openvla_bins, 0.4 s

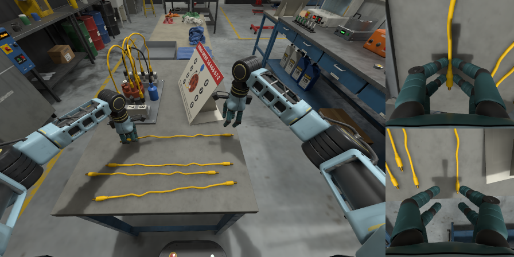R 154 -36 623, -6 67 74, 4 -74 67, 34, tips 19 -25 131, 19 25 131, -19 25 131, -19 -25 131. L -282 46 686, 0 65 76, 26 73 -63, 4, tips 18 10 130, 19 -9 129, -19 -12 131, -19 13 131. Base. Head 0 49. Camera 590, 0 -66 -75

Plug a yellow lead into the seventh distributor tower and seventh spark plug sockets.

125 143 160 128 132 124 78 128 128 128 128 128 128 128 128 128 128 128 128 127 132 126 129 122 121 0 128 128 128 128 128 128 128 128 128 128 128 128 128 128 128 128 128
